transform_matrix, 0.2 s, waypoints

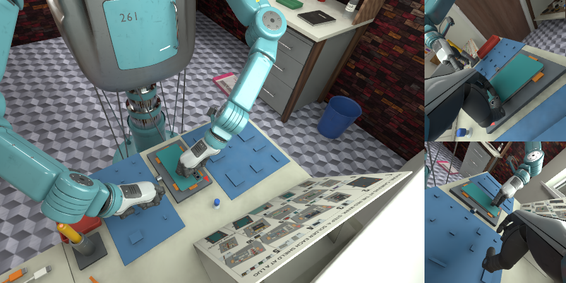R 489 -215 56, 0 0 -100, 9 100 0, 25, tips 16 19 106, 17 74 107, 7 44 74. L 450 -41 22, 0 1 -100, 2 100 1, 4, tips 18 -33 106, 18 -60 108, 7 -44 69. Base. Camera 761 -257 641, -47 42 -77, 58 81 9
right matrix: -0.996 0.090 -0.001 0.489 0.090 0.996 0.000 -0.215 0.001 0.000 -1.000 0.056; gripper: 0.025; thumb: 0.016 0.019 0.106; index: 0.017 0.074 0.107; middle: 0.007 0.044 0.074
left matrix: -1.000 0.018 0.000 0.450 0.018 1.000 0.005 -0.041 0.000 0.005 -1.000 0.022; gripper: 0.004; thumb: 0.018 -0.033 0.106; index: 0.018 -0.060 0.108; middle: 0.007 -0.044 0.069
base: 0.000 0.000 0.000

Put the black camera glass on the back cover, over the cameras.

right index: 0.016 0.074 0.107
left gripper: 0.002; thumb: 0.018 -0.034 0.105; index: 0.019 -0.057 0.107; middle: 0.007 -0.044 0.068
